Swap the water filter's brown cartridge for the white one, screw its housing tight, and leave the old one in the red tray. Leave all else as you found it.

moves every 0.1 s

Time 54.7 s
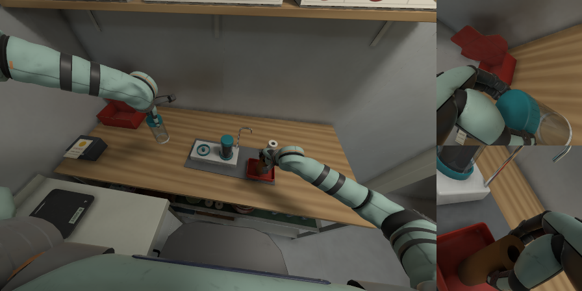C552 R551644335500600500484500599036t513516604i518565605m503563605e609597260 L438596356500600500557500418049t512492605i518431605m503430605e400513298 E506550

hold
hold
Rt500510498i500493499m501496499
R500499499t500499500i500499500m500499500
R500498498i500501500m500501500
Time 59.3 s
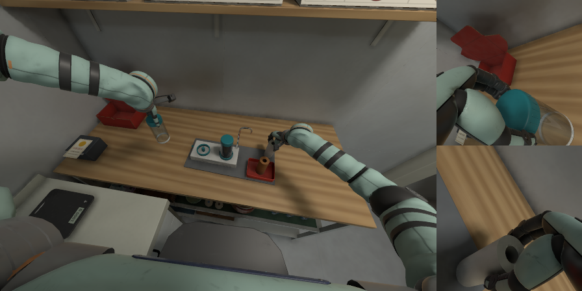C553 R567644360500600500484500599039t513512605i518565606m504562606e606591272 L438596355500600500557500418049t513493604i518431605m504430606e400513297 E506550

hold
Rt500511499i500493499
Rt501512498i500492498m500496499
Rt501514498i500490498
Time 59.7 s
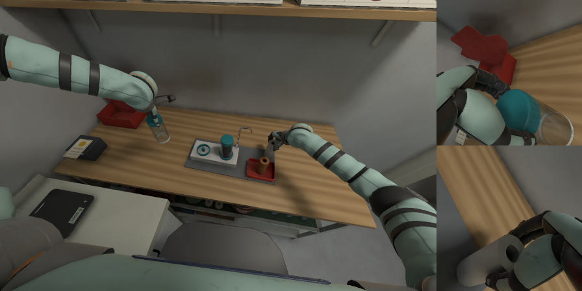C553 R567644360500600500484500599036t512514604i518564605m504562605e606591272 L438596355500600500557500418049t513493604i518431605m504430606e400513297 E506550

hold
Rt501516497i499489498m500494498
R499496499t501517497
R499486497i499488498
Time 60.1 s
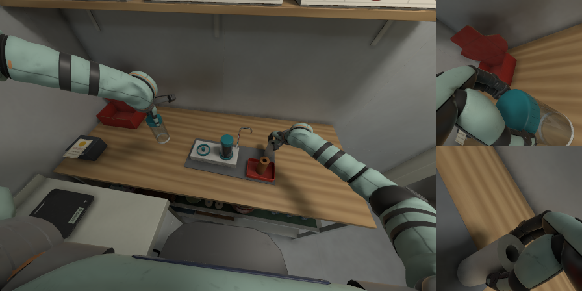C553 R567643360500600500484500599036t512514604i518564605m503561605e606591272 L438596355500600500557500418049t513493604i518431605m504430606e400513297 E506550

R499474495t502517497m500495499
R499462494
R499453493t502519496i500487498m500494499
R496449490t502521495i500486497
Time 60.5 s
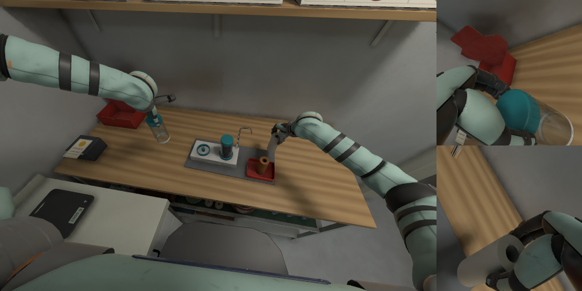C553 R567626358500600501484499599036t512514604i518563605m503561605e610585272 L438596355500600500557500418049t513493604i518431605m504430606e400513297 E506550

R491452485t502522495
R482465475m501494498
R473480466
R468491461
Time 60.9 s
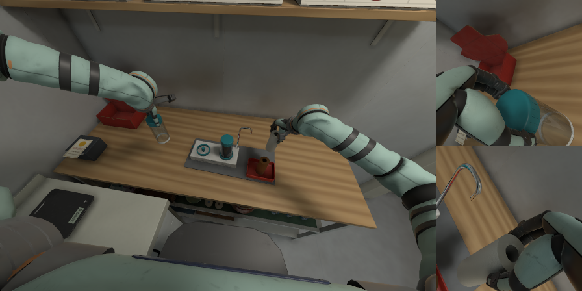C553 R557614346500600501484499599035t512514604i518563605m504561605e614579271 L438596355500600500557500418049t513493604i518431605m504430606e400513297 E506550

R466497460
R464499461
R462500463
R458502469
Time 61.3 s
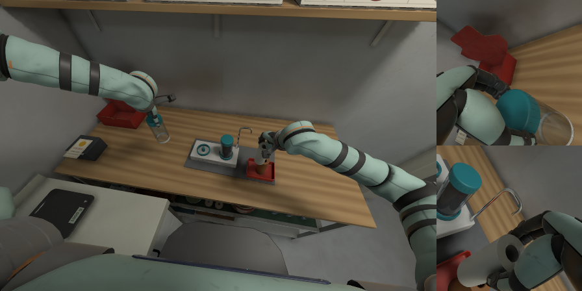C552 R541614330500600501484499599035t512514604i518563605m504561605e612583272 L438596356500600500557500418049t513493604i518431605m504430606e400513298 E506550

R454503476
R451504486
R450506494
R449507500
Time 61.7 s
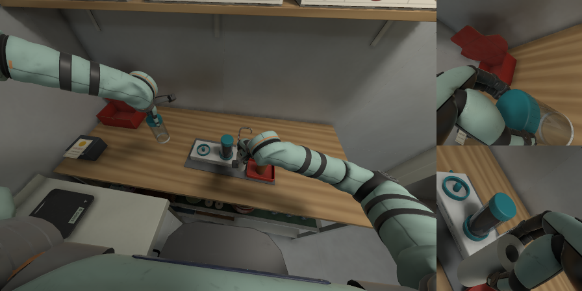C553 R520617326500600500484500599035t512514604i518563605m504561605e597589282 L438596356500600500557500418049t513493604i518431605m504430606e400513297 E506550

R450506505
R453505513
R457505521t504521495i499486497
R462505530
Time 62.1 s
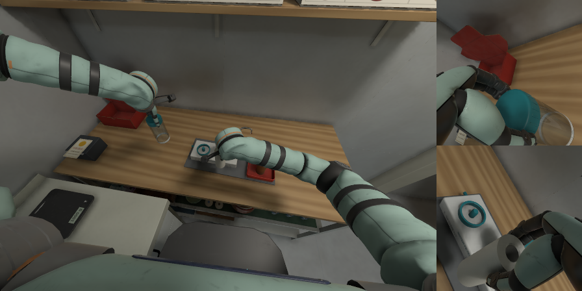C553 R500620333501600499484501599035t512514604i518563605m504561605e577591290 L438596355500600500557500418049t513493604i518431605m504430606e401513297 E506550

R467504536
R471503539
R474502540
R478501536
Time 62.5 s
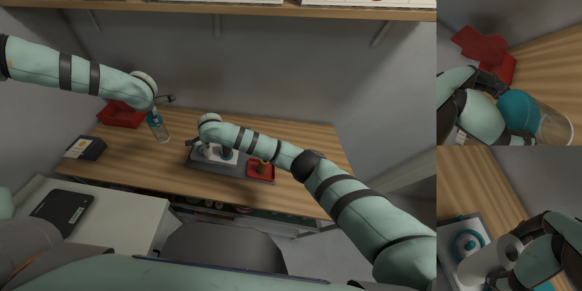C553 R486623350501600499484502599035t513514604i518563605m504561605e560585296 L438596355500600500557500418049t513493604i518431605m504430606e401513297 E506550

R482500530
R487499524
R491499517
R497499508
